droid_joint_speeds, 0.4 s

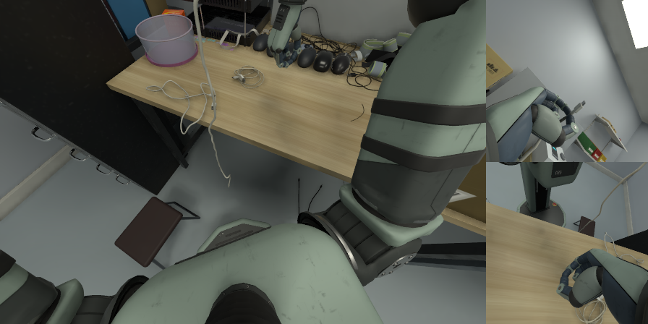R joints 154 7 -6 73 -18 -91 -90, 477 -284 885, -3 -51 -86, -23 84 -49, 0, tips 14 34 90, 16 43 92, 5 37 58, -9 34 52. L joints 141 7 118 36 22 -37 33, 371 -61 1418, -52 -78 34, -86 47 -20, 0, tips 14 -31 90, 16 -43 92, 5 -37 53, -8 -37 47. Torso joints 418. Camera 115 -22 1133, 45 -16 -88, -33 -94 0

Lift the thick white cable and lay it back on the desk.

[0.00, 0.00, 0.00, 0.00, 0.00, 0.00, 0.00, 1.00, 0.000, 0.000, 0.000, 0.000, 0.000, 0.000, 0.000, 0.000, 0.000, 0.000, 0.000, 0.000, 0.00, 0.00, 0.00, 0.00, 0.00, 0.00, 0.00, 1.00, 0.000, 0.000, 0.000, 0.000, 0.000, 0.000, 0.000, 0.000, 0.000, 0.000, 0.000, 0.000, 0.000]
